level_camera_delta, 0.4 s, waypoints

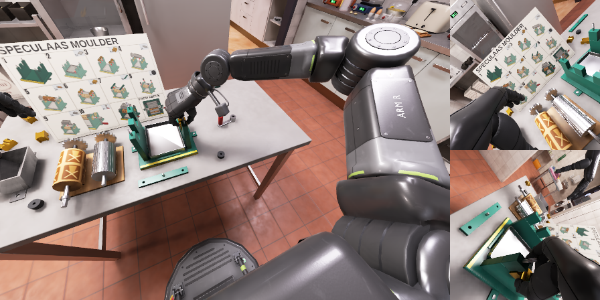R -122 361 380, -12 95 29, -93 0 -38, 10, tips 16 29 124, 16 64 125, 7 45 63, -10 43 56, -22 42 51. L -427 251 217, 0 100 0, 23 0 -97, 96, tips 15 12 123, 21 -106 124, 4 -106 125, -13 -107 122, -28 -104 102. Base. Camera 1266, 5 80 60, 100 -6 0

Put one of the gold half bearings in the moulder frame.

R500500500500500500509t500493500i500508500m500500502r500499501l501499501 L500500500 B500500500
